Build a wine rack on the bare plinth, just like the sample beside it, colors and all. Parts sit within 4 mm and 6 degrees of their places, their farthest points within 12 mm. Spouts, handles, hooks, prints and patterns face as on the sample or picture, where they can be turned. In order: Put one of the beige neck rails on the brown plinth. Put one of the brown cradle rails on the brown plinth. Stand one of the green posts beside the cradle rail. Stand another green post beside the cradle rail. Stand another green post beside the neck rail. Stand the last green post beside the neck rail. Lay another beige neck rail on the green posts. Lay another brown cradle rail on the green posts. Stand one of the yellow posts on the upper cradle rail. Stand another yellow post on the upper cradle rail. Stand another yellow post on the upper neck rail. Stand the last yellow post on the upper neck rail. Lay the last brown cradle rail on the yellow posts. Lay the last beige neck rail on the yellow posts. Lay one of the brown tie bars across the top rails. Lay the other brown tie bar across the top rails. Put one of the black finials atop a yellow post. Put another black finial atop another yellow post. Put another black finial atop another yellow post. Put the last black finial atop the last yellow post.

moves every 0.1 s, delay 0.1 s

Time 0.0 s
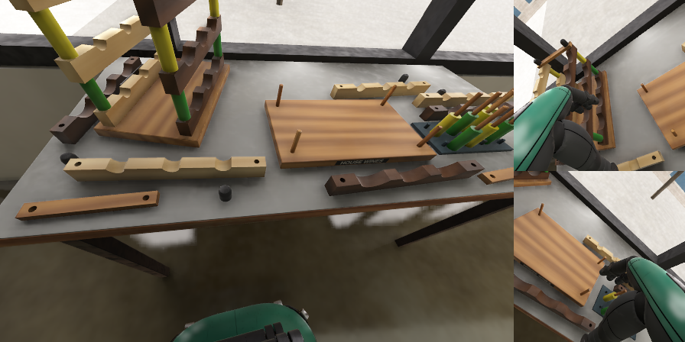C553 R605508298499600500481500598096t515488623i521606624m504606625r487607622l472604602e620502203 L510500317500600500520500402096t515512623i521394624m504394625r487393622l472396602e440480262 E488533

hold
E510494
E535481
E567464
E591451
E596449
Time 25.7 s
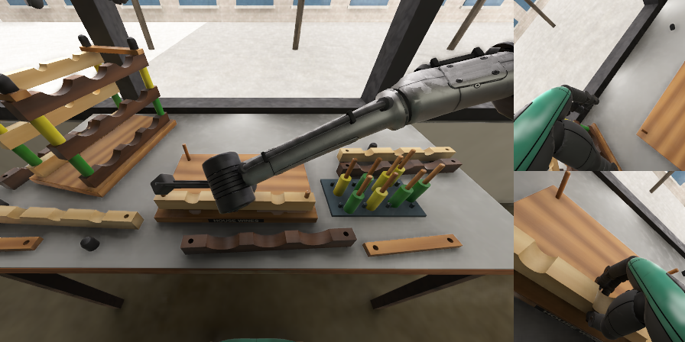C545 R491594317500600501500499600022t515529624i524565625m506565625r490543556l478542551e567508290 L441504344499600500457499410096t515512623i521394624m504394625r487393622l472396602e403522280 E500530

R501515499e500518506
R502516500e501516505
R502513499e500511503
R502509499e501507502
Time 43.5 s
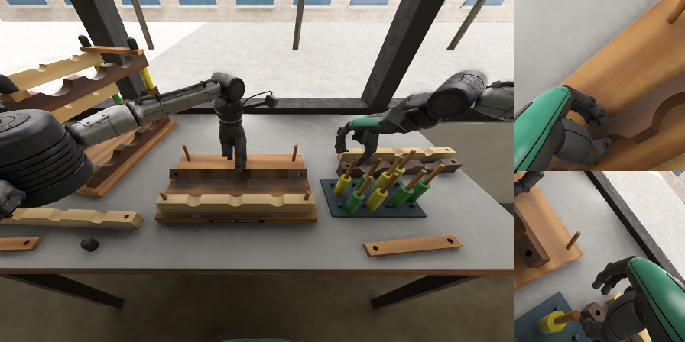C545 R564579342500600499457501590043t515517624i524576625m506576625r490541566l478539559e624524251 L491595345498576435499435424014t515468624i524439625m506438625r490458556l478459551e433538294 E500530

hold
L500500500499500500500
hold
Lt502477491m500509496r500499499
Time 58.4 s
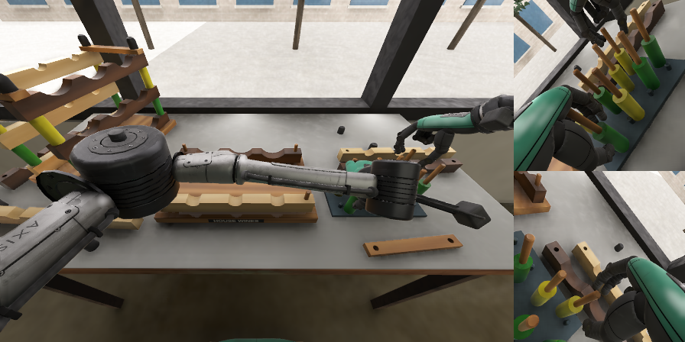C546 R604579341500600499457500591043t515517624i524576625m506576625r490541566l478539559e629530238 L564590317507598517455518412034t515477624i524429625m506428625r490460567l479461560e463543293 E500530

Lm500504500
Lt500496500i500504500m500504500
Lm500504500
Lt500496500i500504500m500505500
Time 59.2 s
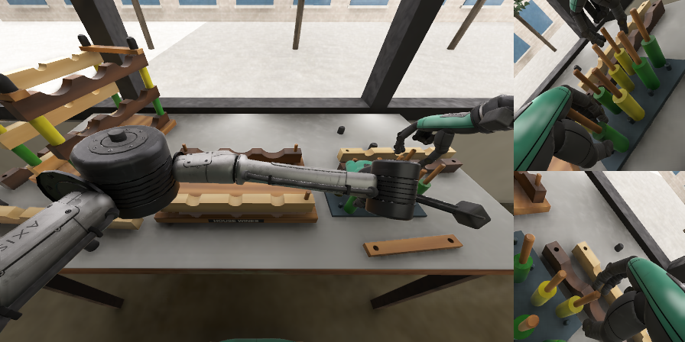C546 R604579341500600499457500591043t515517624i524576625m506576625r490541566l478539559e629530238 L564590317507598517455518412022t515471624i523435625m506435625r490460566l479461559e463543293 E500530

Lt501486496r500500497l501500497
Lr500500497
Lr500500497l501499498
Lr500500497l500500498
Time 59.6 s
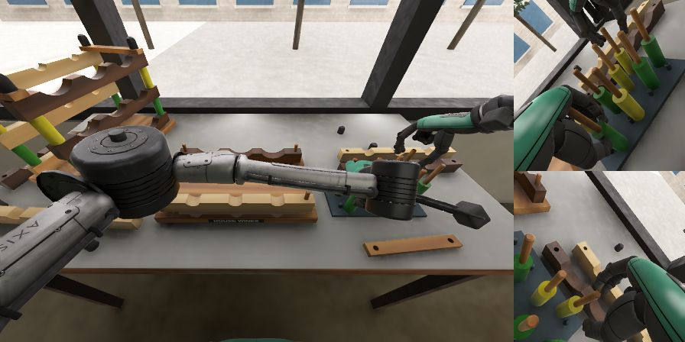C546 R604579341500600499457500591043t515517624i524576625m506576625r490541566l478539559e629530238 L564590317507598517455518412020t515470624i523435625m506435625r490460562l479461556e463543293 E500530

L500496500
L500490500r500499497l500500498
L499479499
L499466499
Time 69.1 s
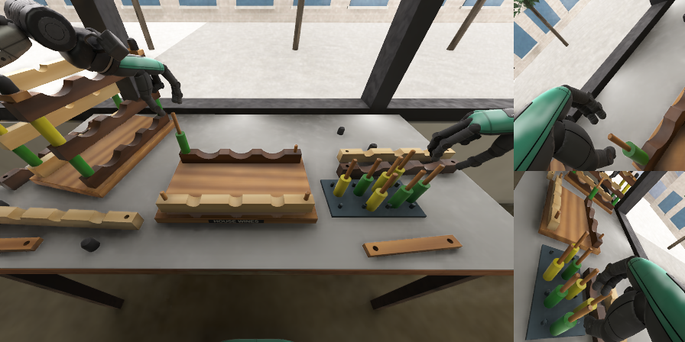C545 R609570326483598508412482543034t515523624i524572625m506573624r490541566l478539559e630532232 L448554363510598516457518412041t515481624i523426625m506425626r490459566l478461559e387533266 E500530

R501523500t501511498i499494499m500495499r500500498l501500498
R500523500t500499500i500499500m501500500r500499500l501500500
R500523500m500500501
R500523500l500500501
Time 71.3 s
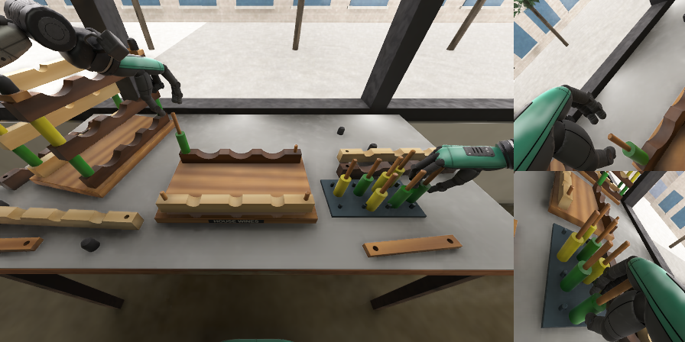C545 R609590326483598508412481543022t515526624i524563626m506562626r490540566l479539559e630535233 L448554363510598516457518412041t515481624i523426625m506425626r490459566l478461559e387533266 E500530

Rt501515496r500500497
Rt501515496i499493498m500493497r500500497l501501497
Rt501514496m499492497r500500497
Rr500500497l500500498
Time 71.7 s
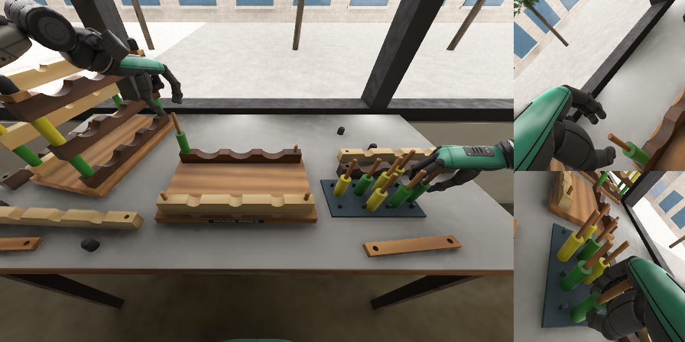C545 R609590326483598508412481543019t515529624i524563625m507562625r490540562l479539556e630535233 L448554363510598516457518412041t515481624i523426625m506425626r490459566l478461559e387533266 E500530

R500499499r500500497l500500498
R500493499
R500485500r500501498l500501498
R500471500
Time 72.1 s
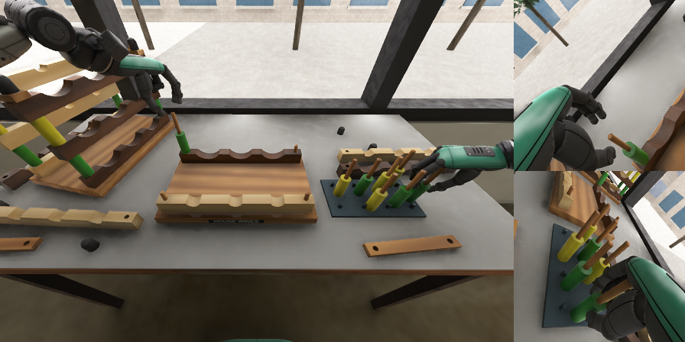C545 R609590326483598508412481544019t515529624i524563625m506562625r491540559l479540553e630535233 L448554363509598516457518412041t515481624i523426625m506425626r490459566l478461559e387533265 E500530

R500458500
R500445499i498492498m500493498r499501499l500501499
R497438500
R487438505
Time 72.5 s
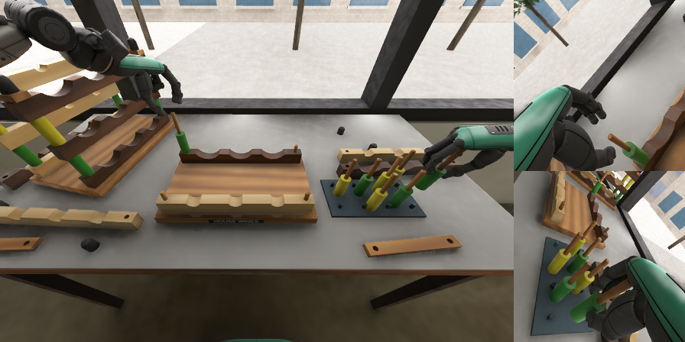C545 R609574326483598508412481543019t515529624i524563625m506562625r490541557l479541552e630533232 L448554363509598516457518412041t515481624i523426625m506425626r490459566l478461559e387533265 E500530

R475445511r500501499
R459463519 L500500500
R448482525e494489525
R441500527e492489527
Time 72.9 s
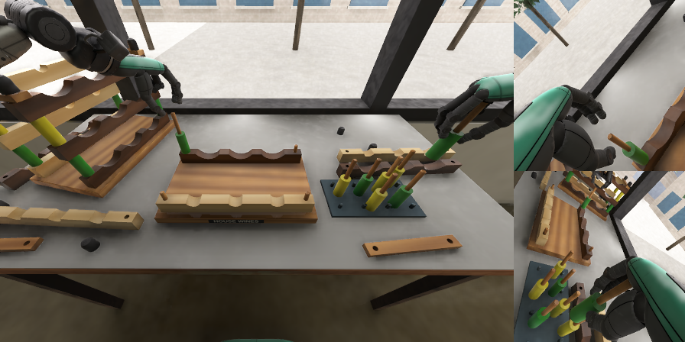C545 R600552330484598508412482543019t515529624i523563625m506562625r490542556l478542551e629529238 L448554363509598516457518412041t515481624i523426625m506425626r490459566l478461559e387533266 E500530

R440508527
R440513527
R440514528
R440514527e482495534
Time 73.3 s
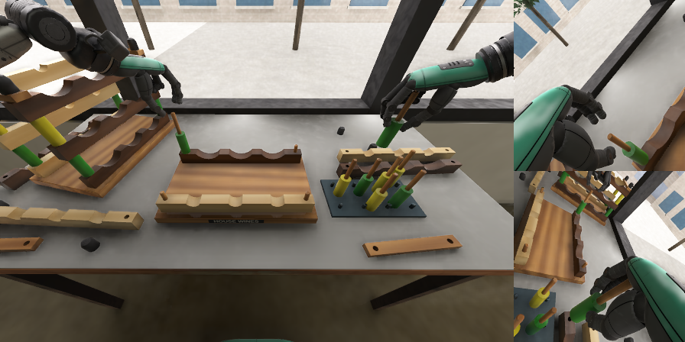C545 R576554341484598507412482543019t515529624i523563625m506562625r490542556l478542551e625526250 L448554363509598516457518412041t515481624i523426625m506425626r490459566l478461559e387533266 E500530

R440514527e478492535
R441515527
R442515527
R448517524
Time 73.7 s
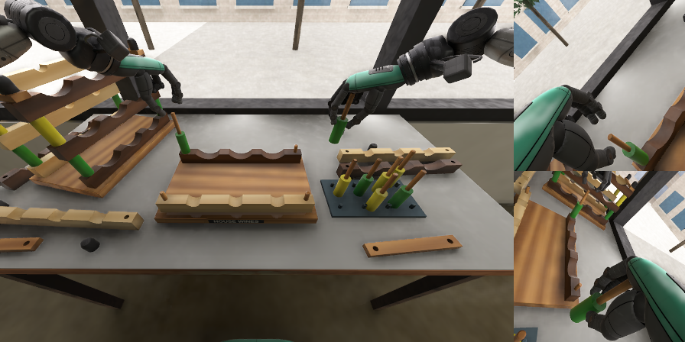C545 R552560352484598507412482543019t515529624i523563625m506562625r490542556l478542551e616523265 L448554363509598516457518412041t515481624i523426625m506425626r490459566l478461559e387533265 E500530

R456516520
R471515513501500500500e482500517
R485512507
R495506503
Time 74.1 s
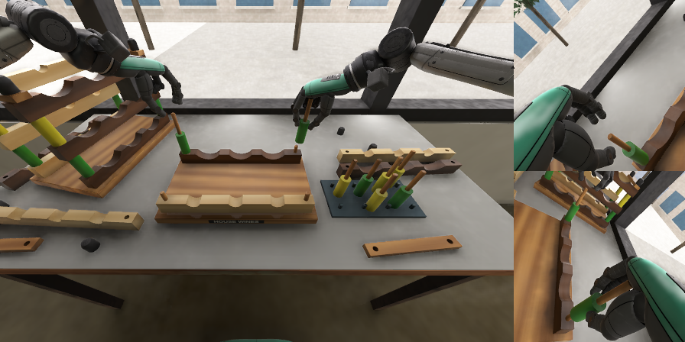C545 R534566360484598507411483543019t515529624i523563625m506562625r490542556l478542551e606524276 L448554363509598516457518412041t515481624i523426625m506425626r490459566l478461559e388533265 E500530

hold
hold
hold
R501503501498500498500
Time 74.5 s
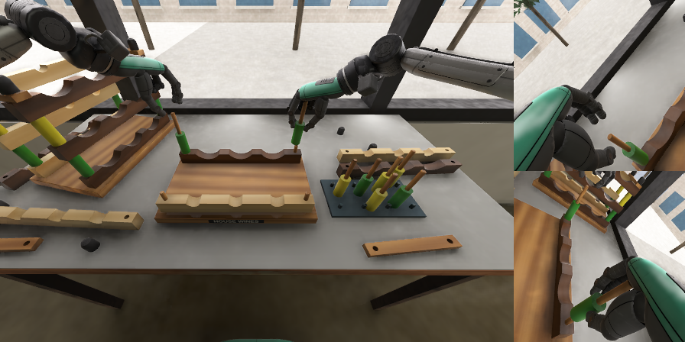C545 R533568361484598508412482543019t515529624i523563625m506562625r490542556l478542551e605524277 L448554363509598516457518412041t515481624i523426625m506425626r490459566l478461559e387533266 E500530

R501505502496500495500
R500506502
R500506501499500498500
R501508500
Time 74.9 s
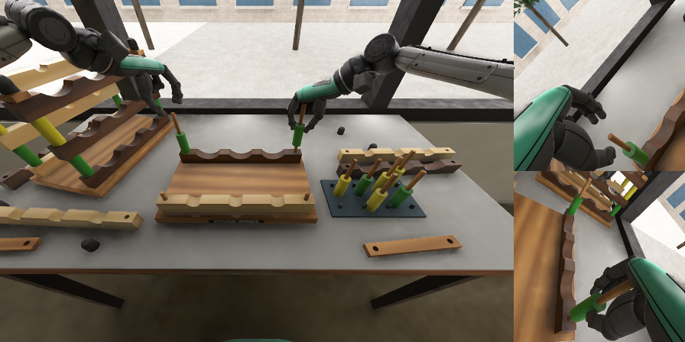C545 R533570362488599504411488544019t515529624i523563625m506562625r490542556l478542551e602524279 L448554363510598516457518412041t515481624i523426625m506425626r490459566l478461559e388533265 E500530

R501507500
hold
hold
hold
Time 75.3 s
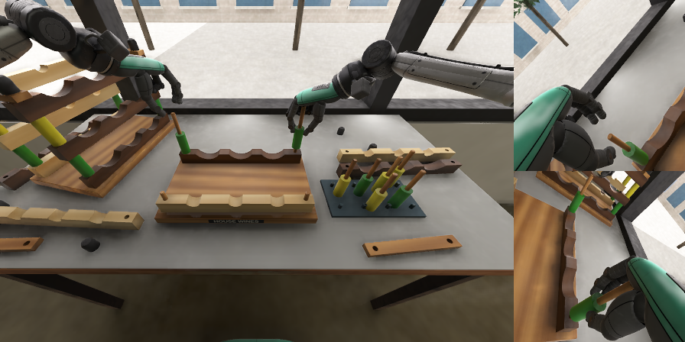C545 R534572362489599505411488544019t515529624i523563625m506562625r490542556l478542551e602525279 L448554363510598516457518412041t515481624i523426625m506425626r490459566l478461559e388533266 E500530

R501502499503500503500
R502503498505500506500
R502502498504500505500
R500502499502500503500
R499506500
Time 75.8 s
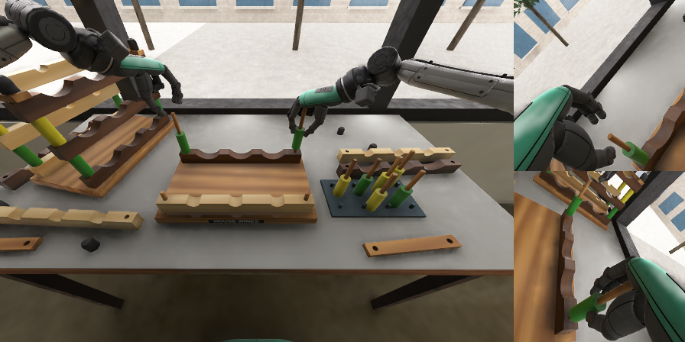C545 R534572362483598509412481543019t515529624i523563625m506562626r490542556l478542551e605527277 L448554363509598516457518412041t515481624i523426625m506425626r490459566l478461559e387533266 E500530

R500511500499500500500
R500517501499500499500
R500520501
R501521501
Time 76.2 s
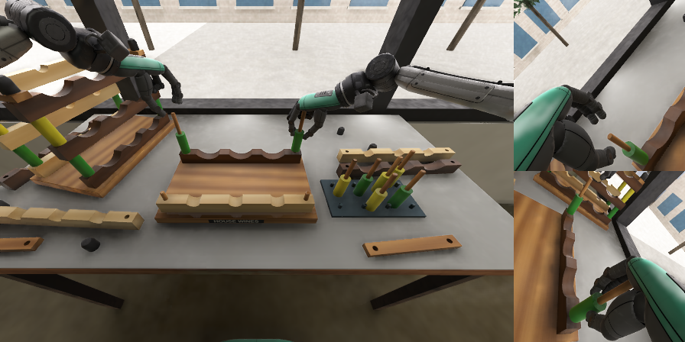C545 R534576362483598509412481543019t515529624i523563625m506562626r490542556l478542551e605528277 L448554363510598516457518412041t515481624i523426625m506425626r490459566l478461559e387533266 E500530

R501521500499500500500
R502524500e498507503
R502528501e498506502
R502528501e498506503
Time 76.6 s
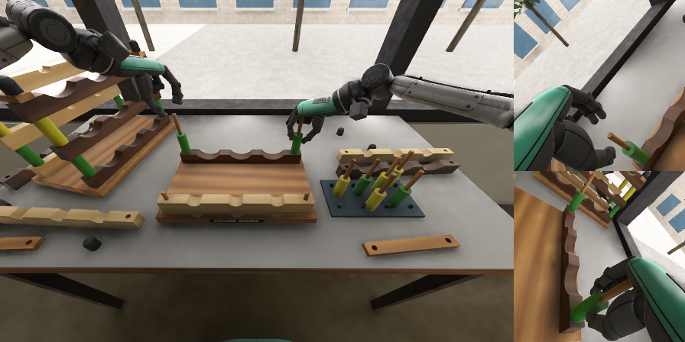C545 R534579363482598510412480543019t515529624i523563625m506561625r490542556l478542551e605530279 L448554363510598516457519412041t515481624i523426625m506425626r490459566l478461559e388533267 E500530

R502528501497499498500e499508501
hold
hold
R501515500499500499500t501511497i499495498m500495497r500501500
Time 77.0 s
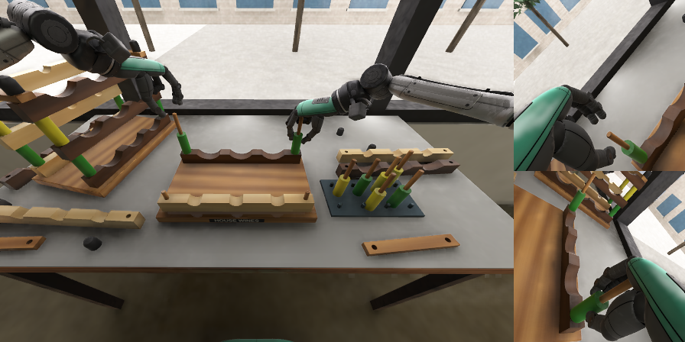C545 R534579363483598510412480543019t515528624i523563625m506561625r490542556l478542551e605530279 L448554363510598516457519412041t515481624i523426625m506425626r490459566l478461559e388533267 E500530

R500503500500500500500t500504499i500498499m500498499
R500501501t500499500i500501500m500501500r500499500
R500500500t500499500r500499500
R500496499t500499500i500502500m500502500
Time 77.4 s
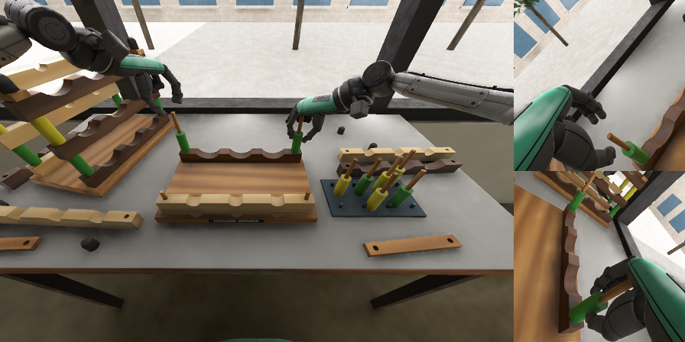C546 R533577362483598510412481543022t516526624i524564625m506562625r490542556l478542551e606529277 L448554363509598516457518412041t515481624i523426625m506425626r490459566l478461559e387533265 E500530

R500488500t500498500i500502500m500502500
R500473501t500495500i500506500m500507500r500500501l500499501e499487499
R500459500t500492500i500509500m500511500r500499502l500498504e498481499
R501446498r500499506l500499503e499478496
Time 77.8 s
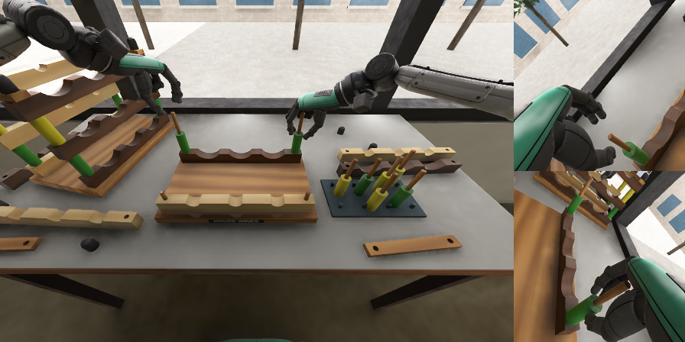C546 R533570362483598510412480543030t516523624i524569625m506568625r490541557l478541552e605524276 L448553363509598516457518412041t515481624i523426625m506425626r490459566l478461559e387533265 E500530

R506442495t500497500r500499504l501499506e500478495
R522452485r500500503
R539470475r500500502l501499504
R551491469499500500500m501500500r500500502l500500502
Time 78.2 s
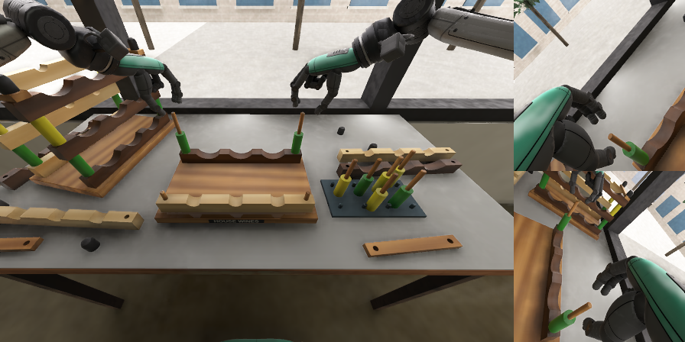C545 R537552360483598511412480543041t515518624i524575625m506575625r490540562l479539558e607519274 L448554363510598516457518412041t515481624i523426625m506425626r490459566l478461559e388533266 E500530

R554506466r500500502l500500501
R555515465r500500502e532513458
R554517466499500499500r500500502
R554518466498500499500
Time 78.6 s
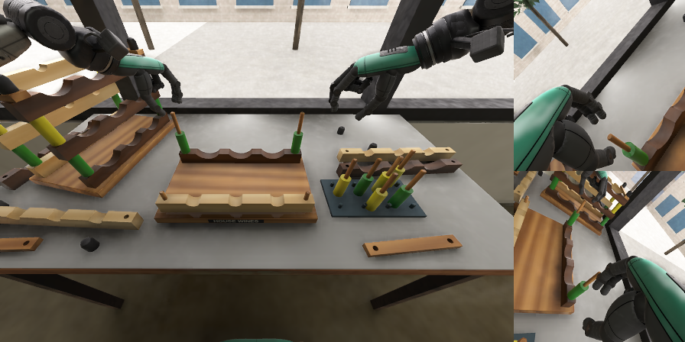C545 R557551346483598510412480543041t515518624i524575625m507575625r490540564l479539559e620522258 L448554363510598516457518412041t515481624i523426625m506425626r490459566l478461559e387533265 E500530

R554518465
R554518465
R552519466
R547519470
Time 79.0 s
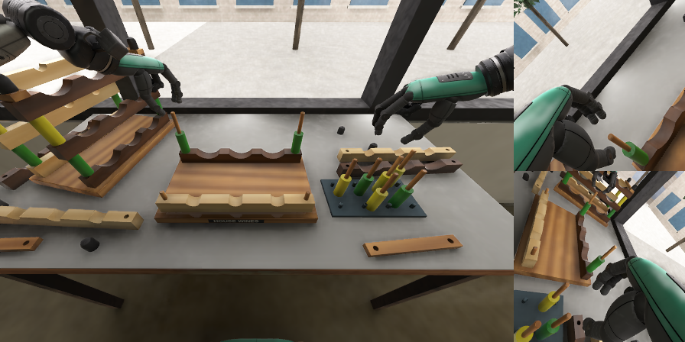C545 R579558332484598509412481543041t515518624i524575625m507575625r490540566l479539559e628529240 L448553363510598516457518412041t515481624i523426625m506425626r490459566l478461559e387533265 E500530

R539518475499499500500
R526515483
R514512491
R505507496
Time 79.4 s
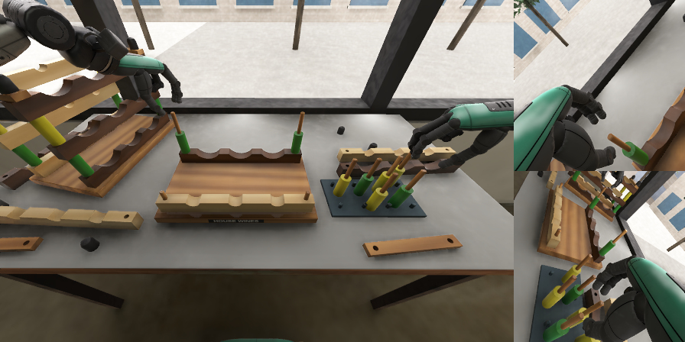C545 R595564322483598509412481543041t515518624i524575625m507575625r490540566l479539559e630533228 L448553363510598516457518412041t515481624i523426625m506425626r490459566l478461559e387533266 E500530

hold
hold
R500500500
R500501500t500502500i500498500m500497500
R500505501i500499500m500498500
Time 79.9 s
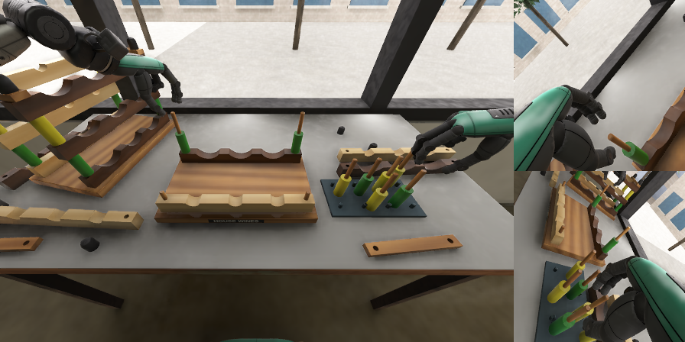C545 R596566321483598508412481543041t515519624i524575625m507575625r490540566l479539559e631533227 L448554363509598516457518412041t515481624i523426625m506425626r490459566l478461559e387533265 E500530

R499510501t500507499i500497499m499496499r500500499l500500499
R499516500t499500500i500501500m500499500r500500501l501500500
R500520500t500504500i500498500m500497500r499500500l500500499
R500523500t500499501i500500501m500500501r500500501l500500501
